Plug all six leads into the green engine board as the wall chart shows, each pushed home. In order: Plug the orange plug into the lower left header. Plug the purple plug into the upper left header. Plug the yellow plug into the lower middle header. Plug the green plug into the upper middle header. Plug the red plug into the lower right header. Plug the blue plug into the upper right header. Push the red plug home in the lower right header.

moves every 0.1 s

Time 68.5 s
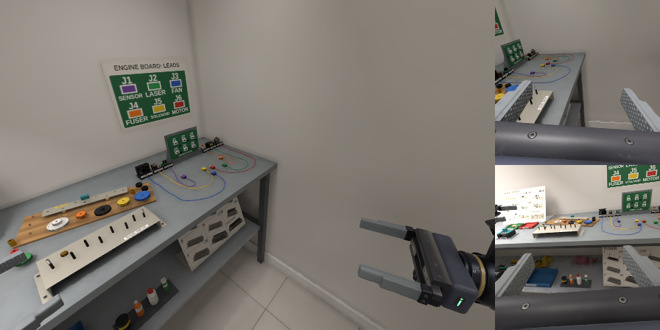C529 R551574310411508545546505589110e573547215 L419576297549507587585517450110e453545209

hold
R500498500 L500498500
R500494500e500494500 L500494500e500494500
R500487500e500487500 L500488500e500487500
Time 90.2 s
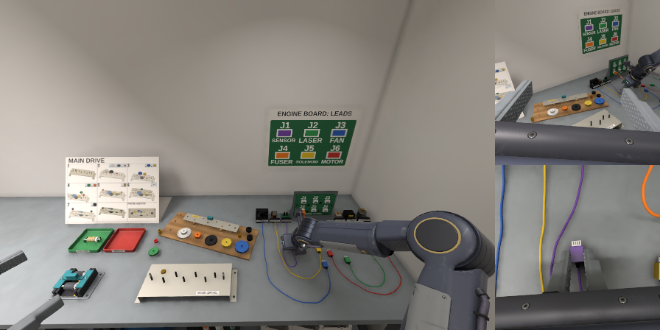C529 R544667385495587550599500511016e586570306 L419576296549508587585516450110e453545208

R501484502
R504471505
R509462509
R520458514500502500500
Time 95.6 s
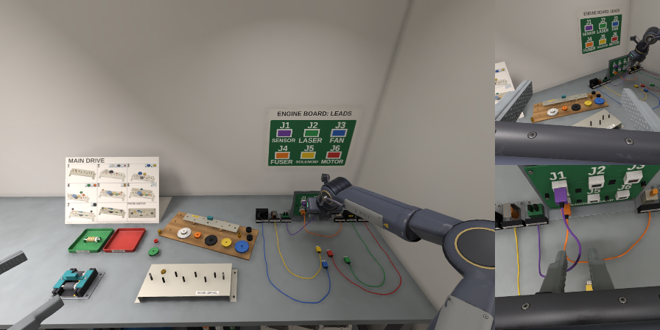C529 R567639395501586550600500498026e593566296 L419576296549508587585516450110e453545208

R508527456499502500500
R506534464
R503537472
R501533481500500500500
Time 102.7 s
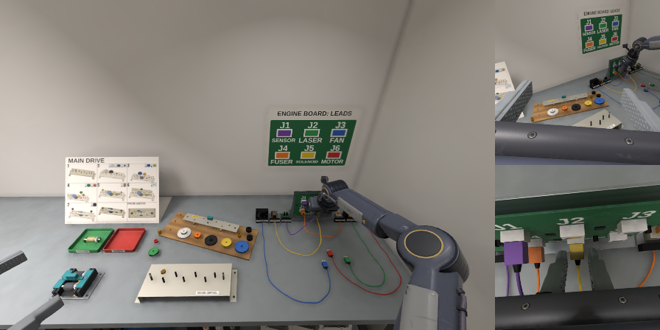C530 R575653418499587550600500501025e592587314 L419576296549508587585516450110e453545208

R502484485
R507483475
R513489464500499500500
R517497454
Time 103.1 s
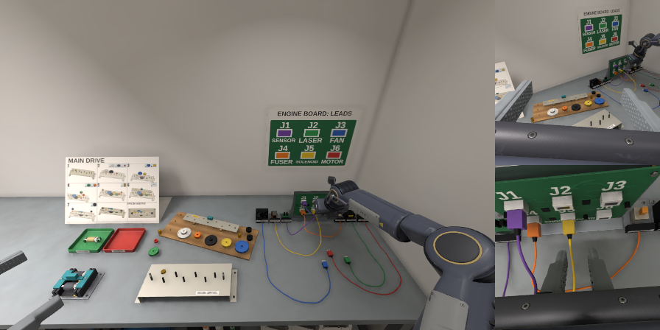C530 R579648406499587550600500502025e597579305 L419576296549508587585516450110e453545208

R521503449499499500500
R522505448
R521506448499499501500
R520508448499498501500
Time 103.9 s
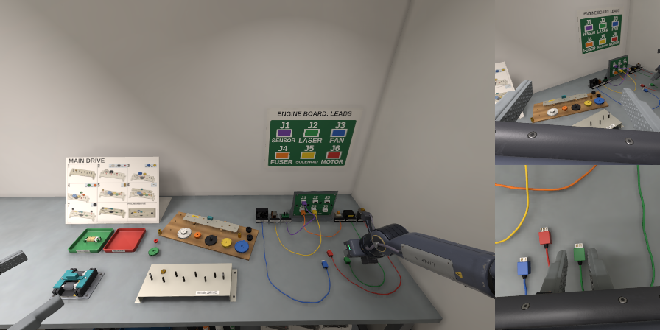C529 R593657368498587549600500505025e607564275 L419576297549507587585517450110e453545208

R501509486
R500505494
R500501498
hold
hold
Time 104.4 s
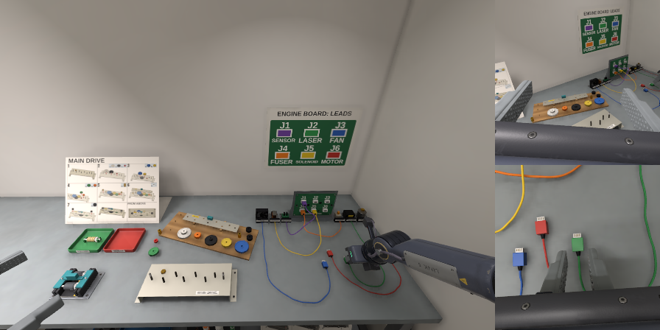C529 R593659365497587549600500505025e607563274 L419576297549508587585516450110e453545208

R500503503
R500508506
R499513507500501500500
R500514507
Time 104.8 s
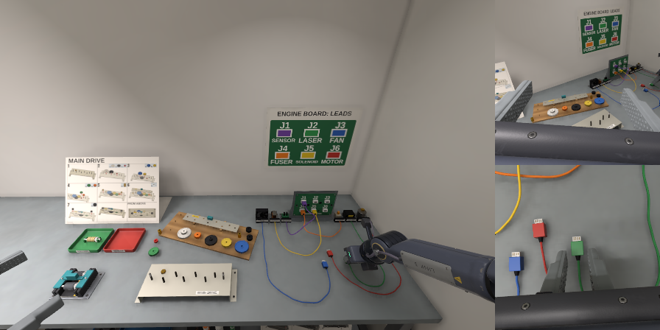C529 R593662368498587549600500504025e607565277 L419576296549508587585517450110e453545208

R500513505
R500511503
R499506501
hold
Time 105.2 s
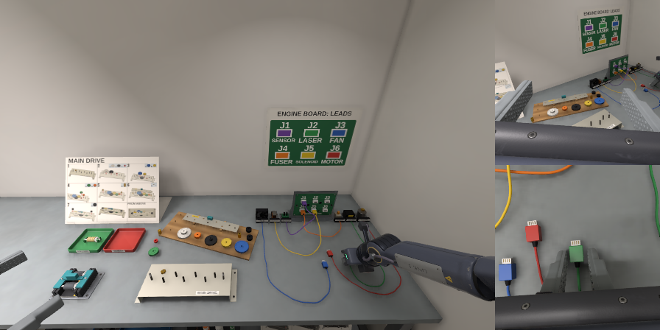C529 R593667369498587549600500504025e608568280 L419576296549508587585517450110e453545208

hold
R500499499500500500475
hold
hold
hold
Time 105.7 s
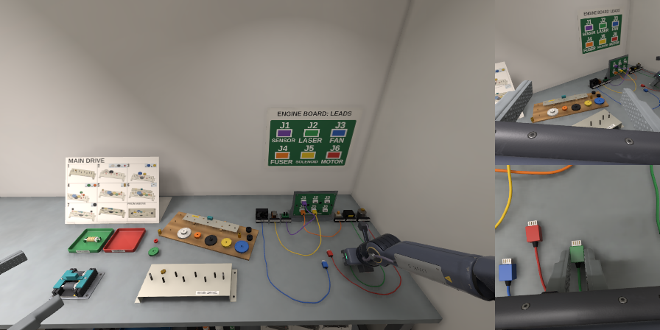C529 R593667369498587549600500504017e608568281 L419576297549508587585516450110e453545208

hold
hold
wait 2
R500492501
R499484503
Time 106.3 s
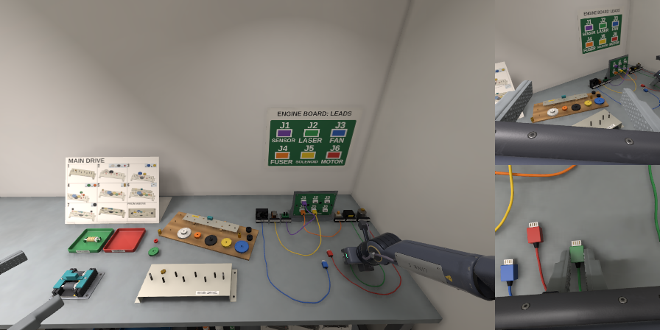C529 R593665370498587549600500504016e608568280 L419576296549508587585516450110e453545208

R496472507
R492464514
R485462523
R479465530500501500500
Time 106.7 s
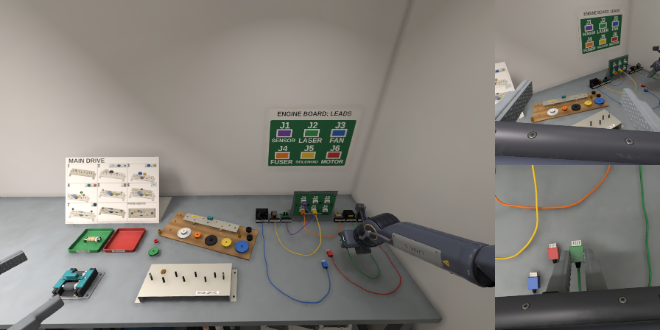C529 R589651377498587548600500504016e606565279 L419576297549507587585517450110e453545208

R473471536
R471476540
R474482542
R479486545501501500500
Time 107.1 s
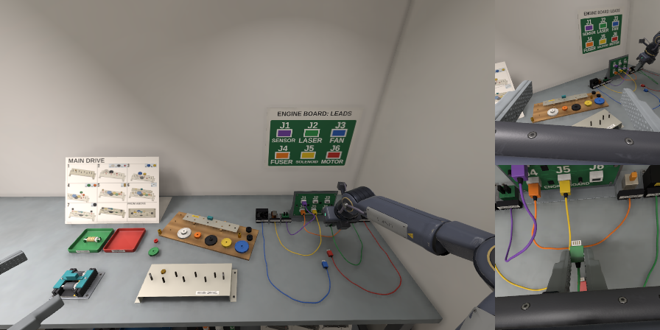C529 R579643391498588548600501503016e601568291 L419576296549508587585516450110e453545208

R486493548
R493498545
R497501536
R499500524
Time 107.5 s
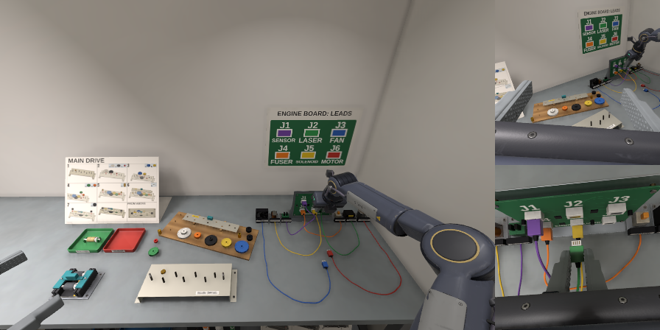C530 R575642411498588548600501502016e595578306 L419576296549508587585516450110e453545208

R500499516
R500499511
R500499506
hold
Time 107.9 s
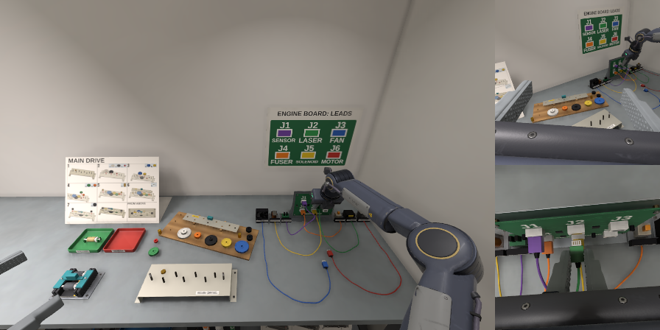C530 R575642415499587549600501502016e592582310 L419576296549508587585516450110e453545208

hold
hold
R500499500
R501498502
R500498503
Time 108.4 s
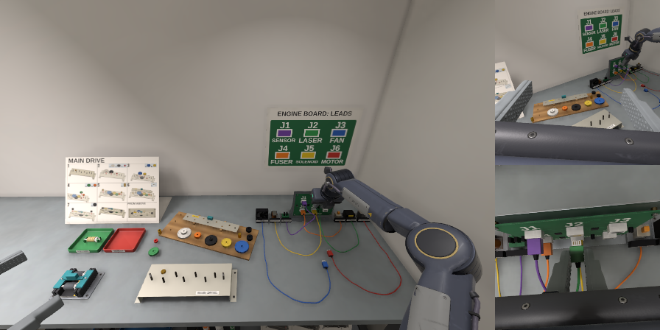C530 R576642416499587549600501502016e592582311 L419576296549508587585516450110e453545208

R500498504
R499499505
R499499505
R499498506
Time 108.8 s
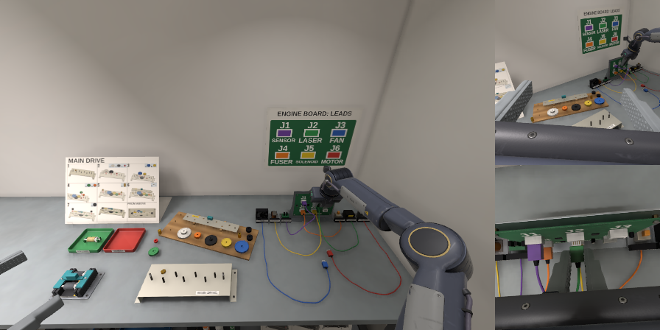C529 R575642418499588548600501502016e591584313 L419576296549508587585516450110e453545208

R500498507
R500499508
R500499509
R500499509
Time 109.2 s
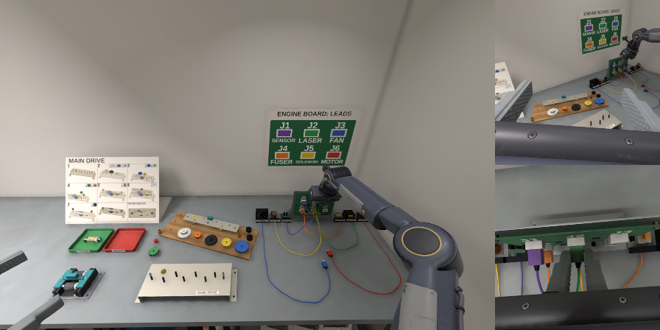C529 R575642419499588547600501501016e589585315 L419576297549507587585517450110e453545209

hold
R500499504
R500499502
R500499500
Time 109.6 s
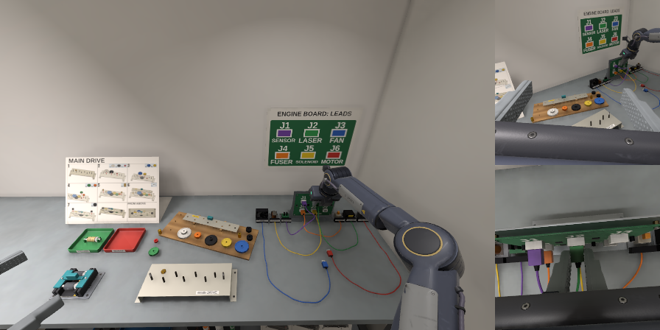C529 R575642419499588548600501501016e590585314 L419576297549507587585516450110e453545208

R500499498
hold
R500498498
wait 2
R500498498500500500510
R500498498500500500509
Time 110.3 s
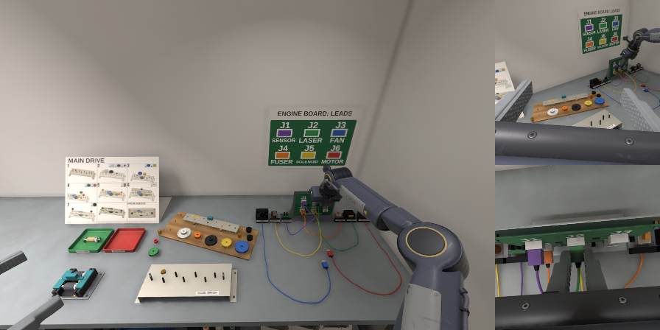C530 R575642419499587549600501501016e590584313 L419576296549508587585516450110e453545208

hold
hold
hold
R500500499
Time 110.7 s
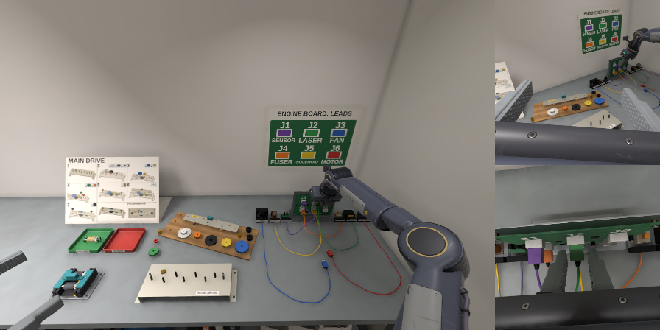C530 R576641419499587549600501501025e591584313 L419576296549508587585516450110e453545208

R500497497
R500490494
R501485486500499500500
R502484475
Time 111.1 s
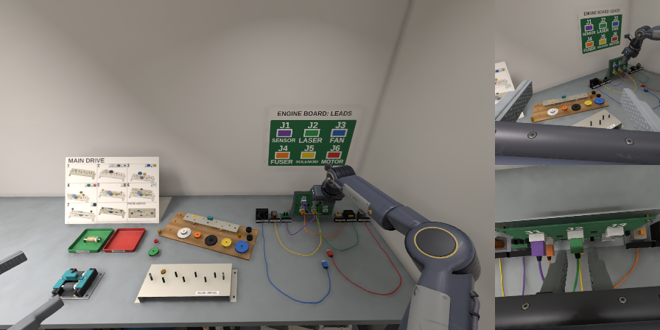C530 R576638415498587549600501502025e592581311 L419576296549508587585516450110e453545208

R504490463500498500500
R505498453500497500500
R507506446500497500500
R507511444500497500500
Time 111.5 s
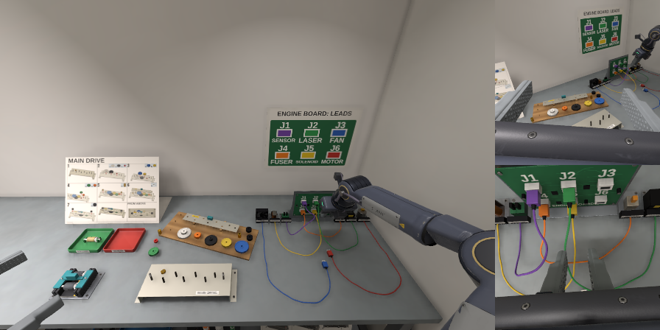C529 R578637398497587549600500505025e600571295 L419576296549508587585516450110e453545208

R506517448500497500500
R505525451500497500500
R504532459
R502538469
